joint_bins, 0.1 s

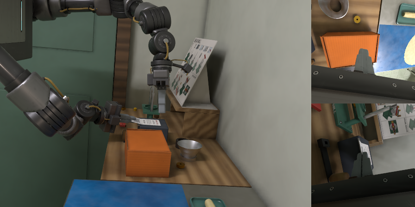R joints 45 -6 -112 77 52 -43 -39, 513 197 913, 81 55 -19, 21 3 98, 0. L joints 99 1 -113 69 -56 16 -20, 620 -16 1019, 10 -24 -96, -9 -97 23, 0. Torso joints 815. Base. Camera 589 -963 1259, 1 97 -23, 100 1 9

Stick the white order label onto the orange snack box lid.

131 129 129 138 132 121 120 0 128 128 128 128 128 128 128 0 128 128 128 128
